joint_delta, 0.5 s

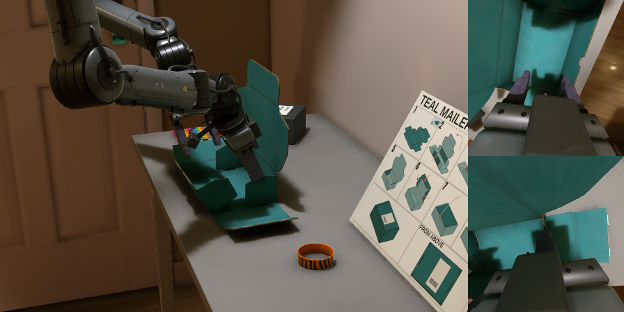R joints 0 18 -41 88 3 -59 41, 419 -119 78, 39 1 -92, 1 -100 -1, 0. L joints 10 27 -54 94 -36 -50 6, 345 48 96, 20 -28 -94, -98 -7 -18, 64. Torso joints 729. Base. Camera -63 -1580 706, 27 90 -36, 95 -30 -4

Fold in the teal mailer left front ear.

R506497498481504509500501 L411572549616308382636530 B500500500
